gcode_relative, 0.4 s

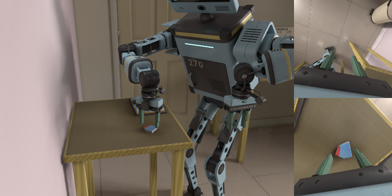R 501 7 36, 0 -1 -100, -32 95 -1, 67. L 340 338 94, 0 0 -100, 91 -41 0, 52. Base. Camera 1185 766 542, -62 -70 -35, -75 66 -1

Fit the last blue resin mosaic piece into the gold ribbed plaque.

T1 G91 G1 X0.0 Y0.1 Z-8.0
